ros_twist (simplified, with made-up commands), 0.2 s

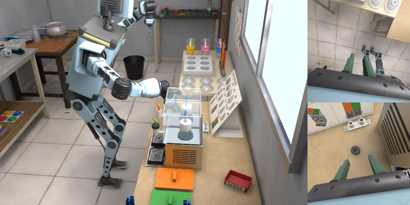R 581 -273 91, 50 -3 -87, -5 -100 0, 57. L 333 318 418, 0 0 -100, 0 -100 0, 25. Base. Camera 666 -1913 1109, -13 86 -50, 99 13 -3

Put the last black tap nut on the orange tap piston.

right_twist: {linear: {x: 0.156, y: 0.039, z: -0.094}, angular: {x: -0.01, y: 0.02, z: 0.20}}
right_gripper: {position: 0.057}
left_twist: {linear: {x: 0.000, y: 0.000, z: 0.000}, angular: {x: 0.00, y: 0.00, z: 0.00}}
left_gripper: {position: 0.025}
cmd_vel: {linear: {x: 0.000, y: 0.000}, angular: {z: 0.00}}
